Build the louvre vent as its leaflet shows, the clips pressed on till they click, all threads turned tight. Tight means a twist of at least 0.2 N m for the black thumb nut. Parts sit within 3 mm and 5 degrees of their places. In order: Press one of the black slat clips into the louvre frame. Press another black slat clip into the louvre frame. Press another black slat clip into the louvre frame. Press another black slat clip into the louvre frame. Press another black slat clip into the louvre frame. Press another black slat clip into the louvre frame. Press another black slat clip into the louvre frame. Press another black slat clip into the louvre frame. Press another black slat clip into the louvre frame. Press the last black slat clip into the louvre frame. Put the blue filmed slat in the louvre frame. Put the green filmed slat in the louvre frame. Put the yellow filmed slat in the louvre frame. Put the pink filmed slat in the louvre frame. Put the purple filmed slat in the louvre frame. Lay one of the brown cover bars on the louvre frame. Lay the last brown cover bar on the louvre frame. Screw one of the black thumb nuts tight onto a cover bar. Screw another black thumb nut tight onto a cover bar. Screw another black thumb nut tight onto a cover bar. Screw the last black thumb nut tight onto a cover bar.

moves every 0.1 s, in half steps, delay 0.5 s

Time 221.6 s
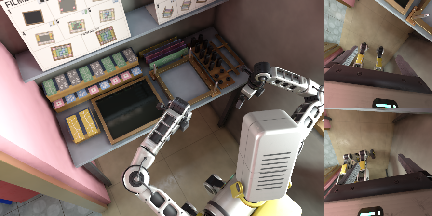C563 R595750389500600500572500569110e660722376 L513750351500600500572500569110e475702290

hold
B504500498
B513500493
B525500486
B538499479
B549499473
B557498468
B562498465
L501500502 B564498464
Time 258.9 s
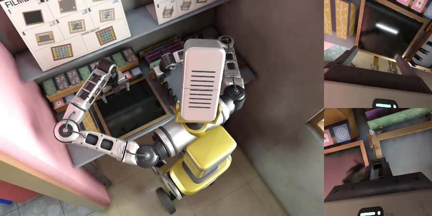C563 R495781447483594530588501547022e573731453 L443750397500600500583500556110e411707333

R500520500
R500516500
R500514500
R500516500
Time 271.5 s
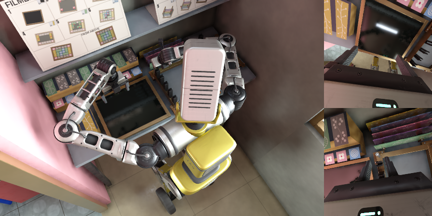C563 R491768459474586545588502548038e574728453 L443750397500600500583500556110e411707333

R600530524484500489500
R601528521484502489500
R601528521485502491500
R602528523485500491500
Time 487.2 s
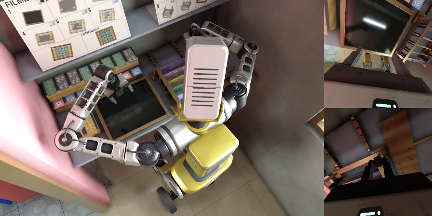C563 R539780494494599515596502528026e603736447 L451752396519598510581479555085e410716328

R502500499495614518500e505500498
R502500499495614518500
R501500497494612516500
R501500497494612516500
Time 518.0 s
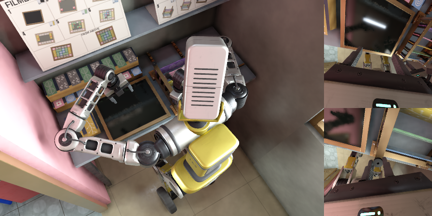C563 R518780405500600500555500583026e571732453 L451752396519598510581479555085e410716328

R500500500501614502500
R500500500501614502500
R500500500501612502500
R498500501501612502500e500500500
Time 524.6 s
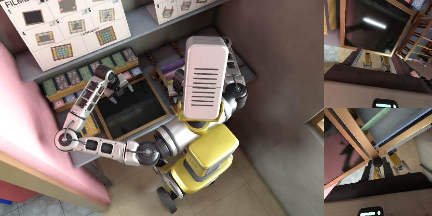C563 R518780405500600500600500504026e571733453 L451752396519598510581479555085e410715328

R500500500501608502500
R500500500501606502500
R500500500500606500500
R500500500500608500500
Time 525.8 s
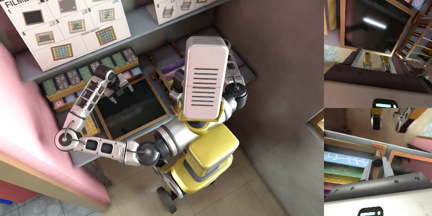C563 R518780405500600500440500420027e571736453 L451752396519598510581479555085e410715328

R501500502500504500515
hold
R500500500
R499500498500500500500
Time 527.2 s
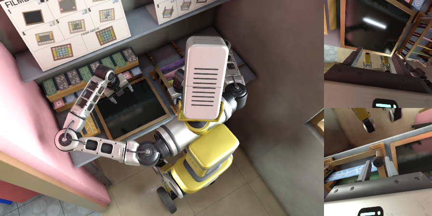C563 R518780405500600500409500458039e571737452 L451752396519598510581479555085e410715328

R580502578499448503500
R586508571500452500500
R590512565501452502500
R595512561501454502500
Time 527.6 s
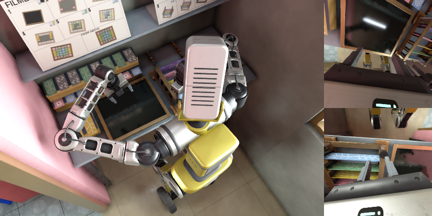C563 R523769410500600500435500424039e579727454 L451752396519598510581479555085e410715328

R597510556501454502500
R599510552501454502500
R601510550501454502500
R602510547501452502500
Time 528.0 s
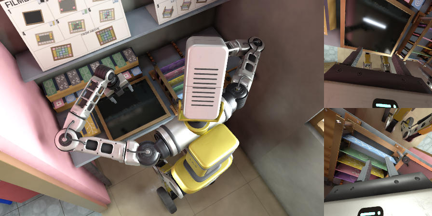C563 R537768424497600499466498406039e609727445 L451752396519598510581479555085e410716328

R601514545501450502500
R601520545502448504500
R590538541502438504500
R576560534503426503500e513494466
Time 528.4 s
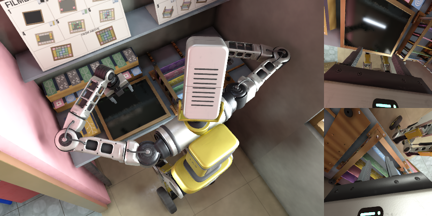C563 R557770437496600498499498400039e633724426 L451752396519598510581479555085e410716328

R552582523505420502500e505500487
R530590513506424504500e499502503
R511576506503440503500
R501550502503460501500
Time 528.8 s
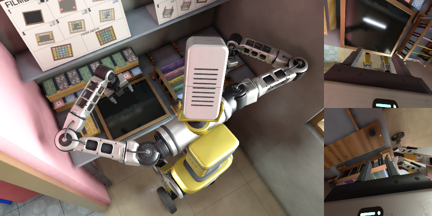C563 R582774448495600496538499408039e643718408 L451752396519598510581479555085e410716328

R499526498502480499500
hold
R500500500500498500500
hold
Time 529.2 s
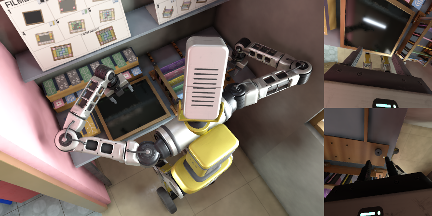C563 R594787453494600496576502436039e645717404 L451752396519598510581479555085e410716328

hold
R498512501
R498526501
R500530500
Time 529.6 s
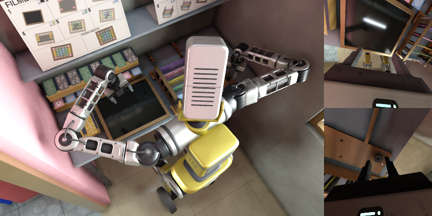C563 R594796453494600496590503457039e644717406 L451752396519598510581479555085e410715328

R502526499
R499514498
hold
R500500500
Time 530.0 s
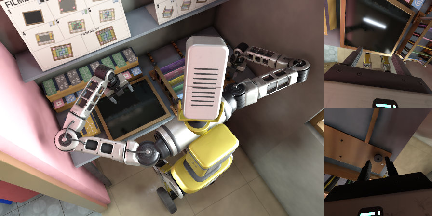C563 R594797453494600496590503457039e644718406 L451752396519598510581479555085e410715328

R500500500501500502461
hold
hold
hold
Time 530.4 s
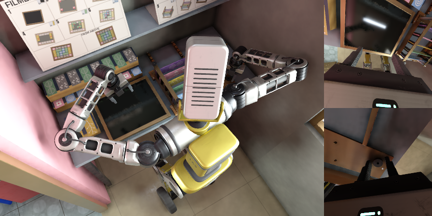C563 R594802453494600496590503457039e643718408 L451752396519598510581479555085e410715328

hold
hold
R497480497502482499500
R489458490502458499500
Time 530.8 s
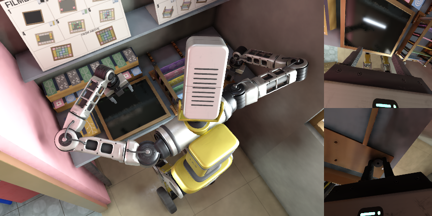C563 R594802453494600496590504457026e643718408 L451752396519598510581479555085e410715328

R471438473502430499500
R454428459502408499500e502504495
R443428449501396497500e499510507
R437434442499394498500e494512520
R435440441499398498500
R440450443497404497500
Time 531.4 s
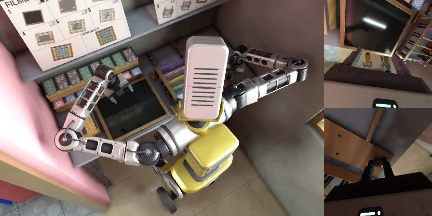C563 R594800453494600496594504466026e644717407 L451752396519598510581479555085e410715328

R456470460497426497500
R474492476496450500500
R489500490496474502500
hold
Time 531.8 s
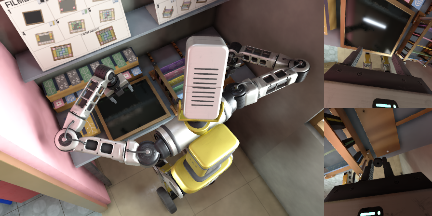C563 R582783442499600495591503542026e643718408 L451752396519598510581479555085e410715328

hold
R498504501
R496508502502502499500
R496510502
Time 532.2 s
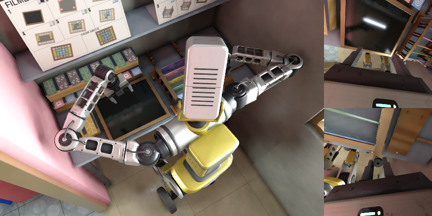C563 R572776433503600494555503584026e640721416 L451752396519598510581479555085e410716328

R500510500
R500512500
R500514500
R500508500
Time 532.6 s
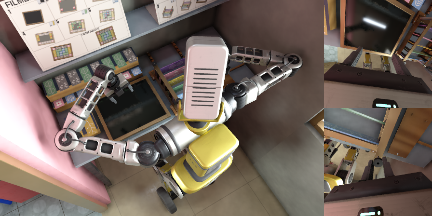C563 R572776433503600493552504586026e639721416 L451752396519598510581479555085e410716328

hold
hold
R500504500502546499500
R500504500503592497500
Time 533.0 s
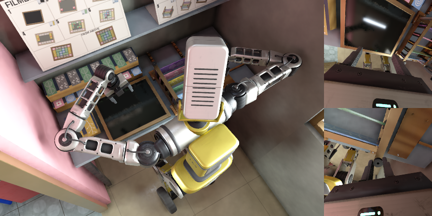C563 R571779433504600494552503585026e639721417 L451752396519598510581479555085e410716328

R500504500504612494500
R500502500504614494500
R499502498503614492500
R497502499503614492500
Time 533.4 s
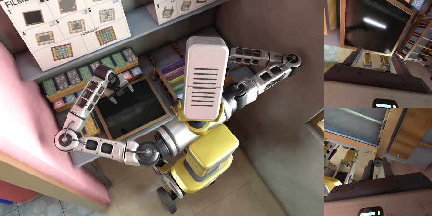C563 R571779433504600494555503583026e639721417 L451752396519598510581479555085e410716328

R497502499503614492500
R497502499503614492500e498506505
R497502499503614492500
R497502499503614492500
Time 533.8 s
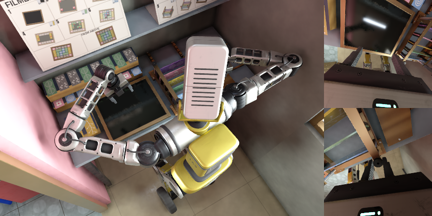C563 R572780433503600494596499528026e639721416 L451752396519598510581479555085e410716328

R497502499503614492500
R496502500501614493500
R496502502502614495500
R496502502502614495500
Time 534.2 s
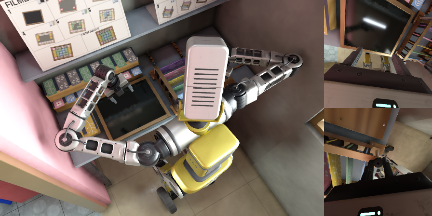C563 R572780433502600494585495448026e639720416 L451752396519598510581479555085e410716328

R496502502504614494500e500506504
R496502502504612494500
R496502502504612494500
R497502503506614493500
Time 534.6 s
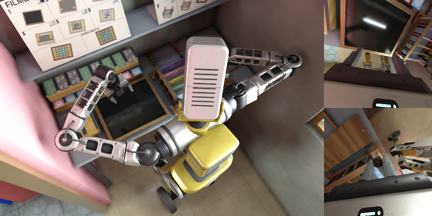C563 R572780433503600495508494400026e639720416 L451752396519598510581479555085e410716328

R497500503506614493500
R499500503506614493500
R499500503506614493500
R499500503505614491500
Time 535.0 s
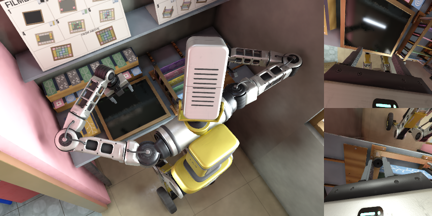C563 R572780433503600494432497427026e639721417 L451752396519598510581479555085e410716328

R499500503505614491500e497508508
R499500503505614491500
R499500503503614492500
R498500501501606493510
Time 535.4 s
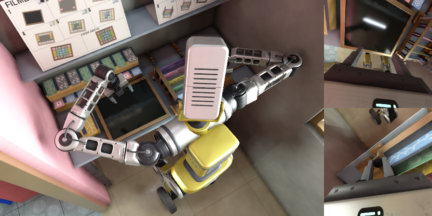C563 R572780433502600494400502501026e639720416 L451752396519598510581479555085e410716328

R498500501499568494509
R500500500
R502500499499504498500
hold
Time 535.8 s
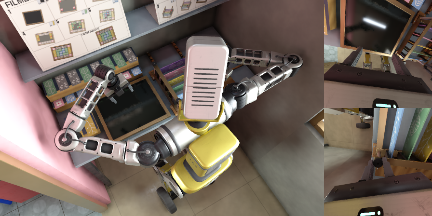C563 R572780433502600495434505575026e640721416 L451752396519598510581479555085e410715328

hold
hold
hold
hold
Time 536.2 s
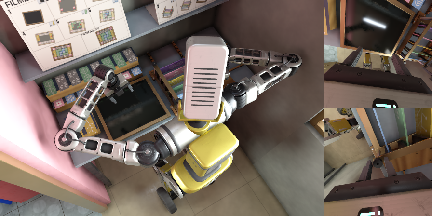C563 R571780433503600494469507595035e639721417 L451752396519598510581479555085e410715328

R499500503499454503500
R499500503498408505500
R500500500496388506500
R502498499496386506500
R500500500496386506500
R500500500497388508500e502506499
R500500500497388508500
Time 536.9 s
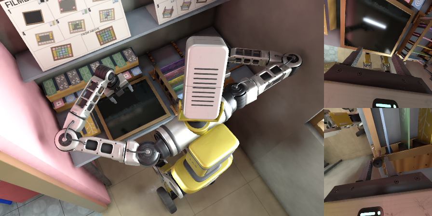C563 R571780433503600494458507590035e639721417 L451752396519598510581479555085e410715328

R500500500496386506500
R500500500496386506500
R500500500496388506500
R500500500496388506500
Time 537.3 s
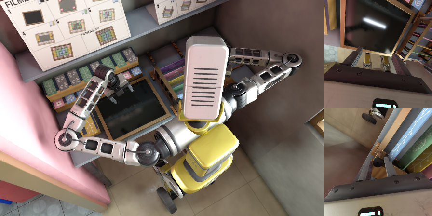C563 R571780433503600494402505520035e639720417 L451752396519598510581479555085e410715328

R500500500496386506500
R500500500497386508500
R500500500497388508500
R500500500496388506500
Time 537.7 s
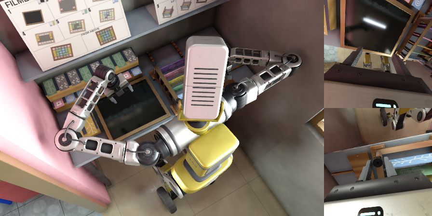C563 R571780433503600494419499441035e639721417 L451752396519598510581479555085e410715328

R498500501496386506500e500508504
R500500500496386506500
R500498500496388506500
R502500499496388506500
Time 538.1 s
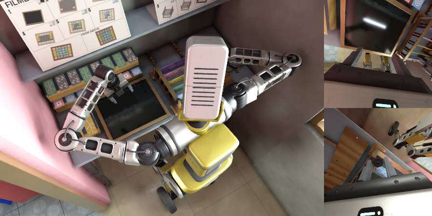C563 R571780433503600494490495401035e639721417 L451752396519598510581479555085e410715328

R500500500496388506500
R500500500496386506500
R500500500496386506500
R500500500496388506500
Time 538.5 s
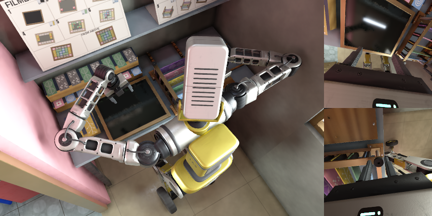C563 R571780433503600494567494426035e639721417 L451752396519598510581479555085e410716328

R500500500496388506500
R500500500496386506500
R500500500496394506500
R500500500498434505500
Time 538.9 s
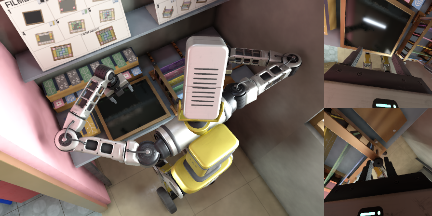C563 R571780433503600494599496489035e639721417 L451752396519598510581479555085e410715328

R500500500499476503500
R500500500500496500500
R500500500500500500465
hold
